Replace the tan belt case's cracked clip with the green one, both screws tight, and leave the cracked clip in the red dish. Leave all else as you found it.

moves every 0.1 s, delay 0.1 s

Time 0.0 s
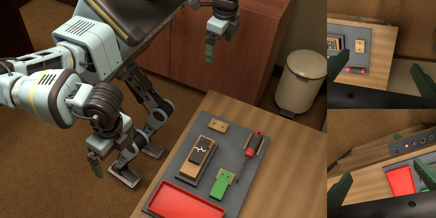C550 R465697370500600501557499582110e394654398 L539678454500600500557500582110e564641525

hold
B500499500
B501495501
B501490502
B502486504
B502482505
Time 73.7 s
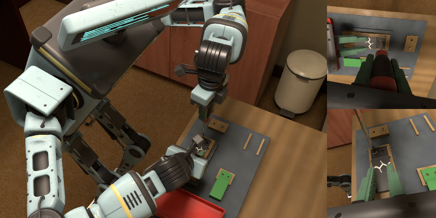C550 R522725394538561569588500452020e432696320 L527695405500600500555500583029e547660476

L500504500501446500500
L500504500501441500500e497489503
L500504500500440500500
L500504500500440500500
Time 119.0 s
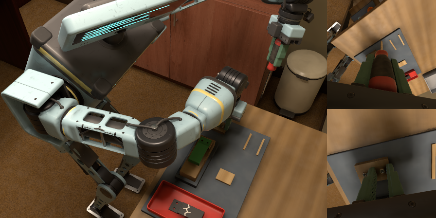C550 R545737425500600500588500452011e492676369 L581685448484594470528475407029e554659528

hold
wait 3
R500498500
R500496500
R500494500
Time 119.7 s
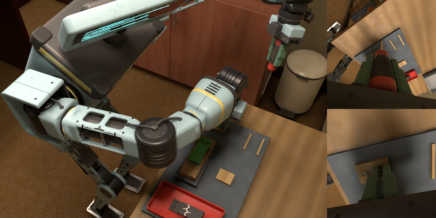C550 R545736425500600500588500452007e492676369 L581685448484594470528475407029e554659528

R499493499
R497491496
R495488492
R490485485
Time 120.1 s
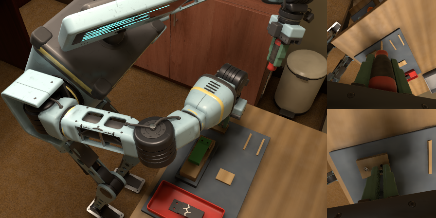C550 R544733424500600500588500452007e492675368 L581685448484594470528475407029e554659528

R486482479
R483482476
R482483475
R482488473e480489475
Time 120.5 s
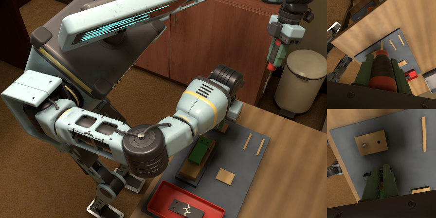C550 R538725415500600500588500452007e486671359 L581685448484594470528475407029e554659528

R482494473e480492476
R484499477e483500479
R488502482e487503484
R493503490
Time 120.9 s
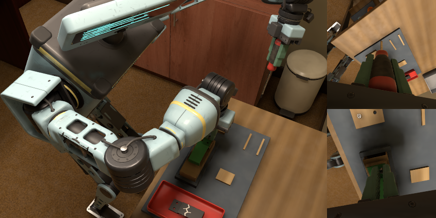C550 R531723404500600500588500452007e478668349 L581685448484594470528475407029e554659528

R498502496
hold
R500501500
hold
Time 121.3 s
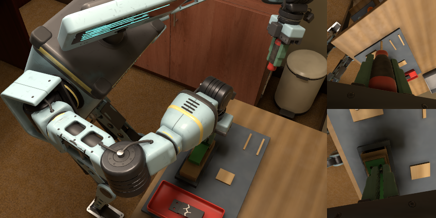C550 R530724403500600500588500452007e476669347 L581685448484594470528475407029e554659528

hold
hold
R501501501
R501502502
R501503502
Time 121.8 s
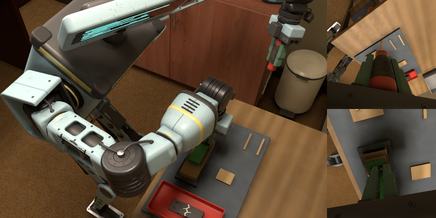C550 R530724403500600500588500452007e476669347 L581685448484594470528475407029e554659528

R500503501
R500503500
R500502500
R500502500
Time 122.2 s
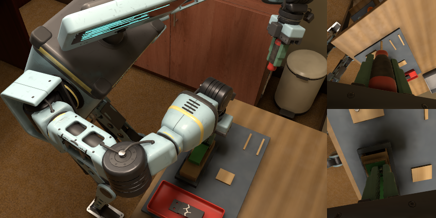C550 R530726403500600500588500452007e477670347 L581685448484594470528475407029e554659528

hold
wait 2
R500501500
hold
R500502500
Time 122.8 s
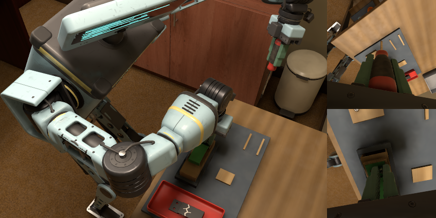C550 R530726403500600500588500452007e477670347 L581685448484594470528475407029e554659528

R500503500
hold
hold
R500501500500500500512
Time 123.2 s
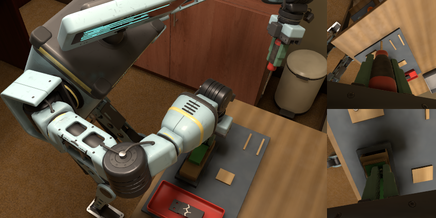C550 R530727403500600500588500452007e477670347 L581685448484594470528475407029e554659528

hold
hold
hold
R500499500
R500497500
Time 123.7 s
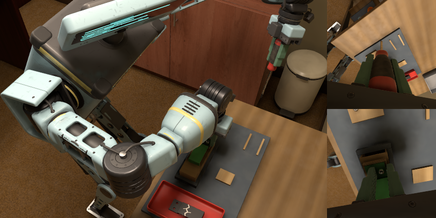C550 R530727403500600500588500452019e477670347 L581685448484594470528475407029e554659528

R499494500501500499500 L496500497501500500500
R499491499503500498500 L490500491502500499500
R497491496509500495500 L480499482504500498500
R495493494516500491500 L470499474505500497500e498487482
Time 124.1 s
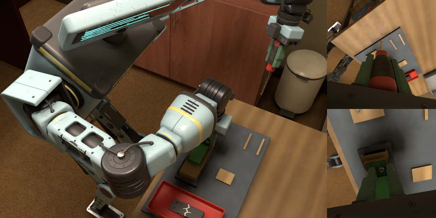C550 R530725403501600502588500452019e476670346 L579686447484594471528476407029e554658527

R492495491522500488500 L463499468506500497500e496483476
R491495490525500486500 L460499466507500497500
R491496489526500485500 L460500465507500496500
R491497490525500486500 L461500465507501496500
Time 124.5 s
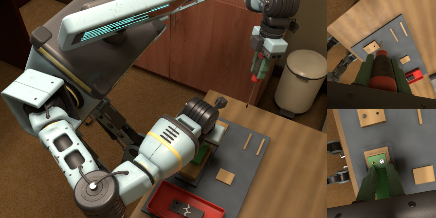C550 R527722400517593532588500452019e460679331 L564685434489597480528484405029e553652517

R491499490522500488500 L461499466507500496500
R493502491518500490500e461522487 L460499466506500496500
R494505492514500492500 L461500466506500497500
R495506493511500493500 L462500467507500497500
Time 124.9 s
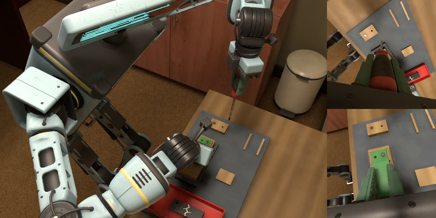C550 R523722396533573560588500452019e440691322 L547685418495599490527492404029e548646499

R497506494508500495500 L467502471506500497500
R499506498505500498500 L474505477504500497500
R500504501502500499500 L484509485
R501502501 L493511491
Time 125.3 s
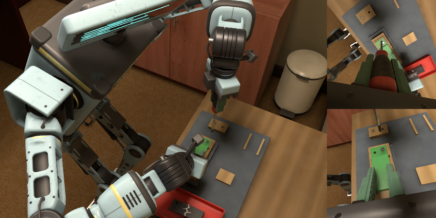C550 R521724394538562569588500452019e433697321 L533686405499600499526500404029e541642482

R501502501 L497511495
L498509497
L499505498
L500502499
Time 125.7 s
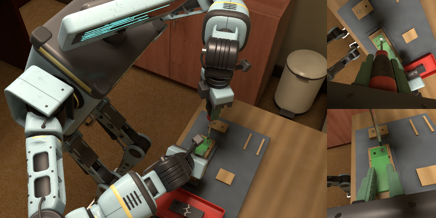C550 R522725394538561569588500452019e432697321 L530691403500600499527499404029e540644479

hold
hold
hold
L501507501501500500500
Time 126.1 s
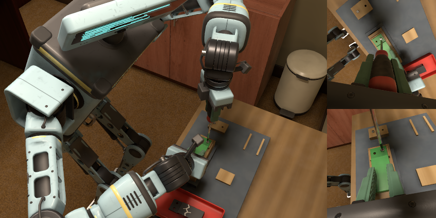C550 R522725394538561569588500452019e432697321 L530691402500600499526499404029e540644479

L501513502501503500500
L501510501500517500500
L500504501500533500500e504506500
L500503501500546500500e505509499
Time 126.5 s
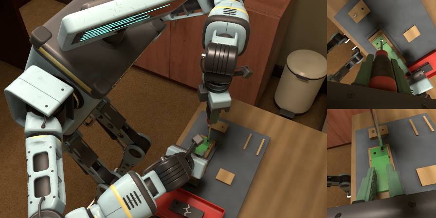C550 R522725394538561569588500452019e432697321 L531694403500600500509500400029e542646479

L501503501500555500500
R500502500 L501503501500560501500
L501503500500560501500
L501503500500560500500e505511499
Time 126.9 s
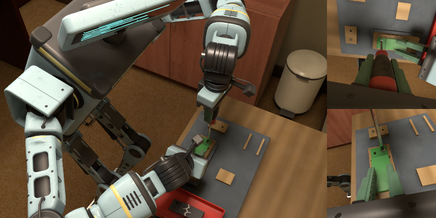C550 R522725394538561569588500452019e432697321 L531694403500600500433500425029e544650478

L501503500500560500500
L501503500500560501500
L502503500500560501500
L502503500500560501500
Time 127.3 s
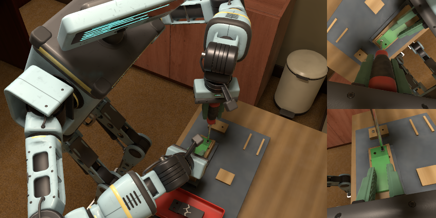C550 R522725394538561569588500452019e432697321 L531694403500600500400500505029e546655477

L501503500500560500500
L501503500500560500500e502508498
L501503499500560500500
L501503499500560501500
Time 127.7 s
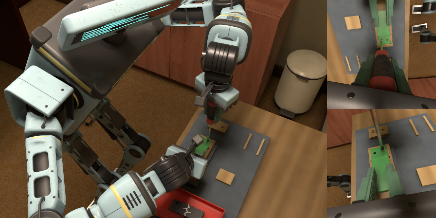C550 R522725394538561569588500452019e432697321 L531694403500600500442500581029e547659476

L501503499500560501500
L500503499500561500500
L500503499500561500500
L500503499500560500500
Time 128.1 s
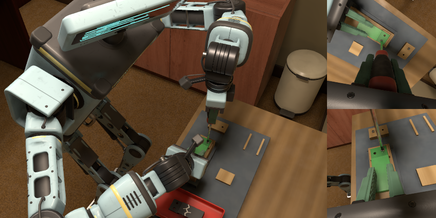C550 R522725394538561569588500452019e432697321 L531694403500600500527500596029e547663475

L500503500500560500500e501504499
L500503500500560500500
L500502500501556500500
L500498500501535500500
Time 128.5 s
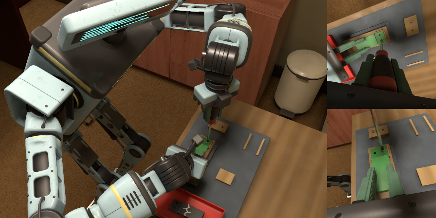C550 R522725394538561569588500452019e432697321 L531694403500600499592500539029e548665474

L500494500501510500500e498493501
L501493500500486500500e498489503
L500496500500468500500
L501499500500454500500
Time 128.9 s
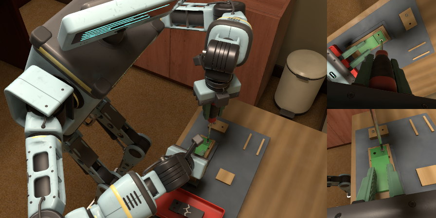C550 R522725394538561569588500452019e432697321 L531693403500600500593500536029e547664474

L501499500500445500500
L501500501500441501500
L500500501500441500500
L500499500500441500500e498489504
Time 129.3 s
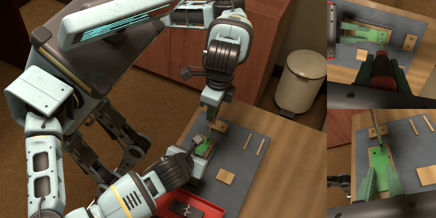C550 R522725394538561569588500452019e432697321 L532693403500600500537500593029e547661475

L500500500500441500500
L500500500500441500500
L500500501500441500500
L500499501500440500500
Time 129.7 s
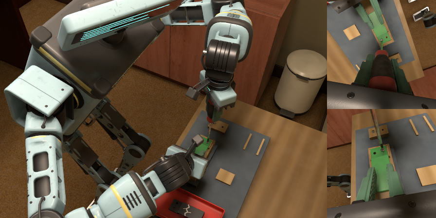C550 R522725394538561569588500452019e432697321 L531692403500600500451500587029e546657476

L500499500500440500500e496487504
L499500500500441500500
L499499500500441500500
L500499500500441500500
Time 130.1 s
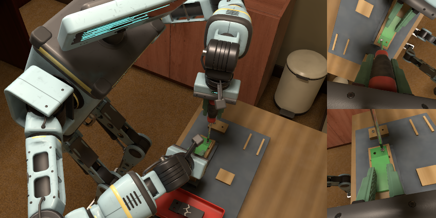C550 R522725394538561569588500452019e432697321 L531692403500600500401500516029e545653478

L500500500500440500500
L500500499501440500500
L499500499501441500500e492486501
L499499499500441500500
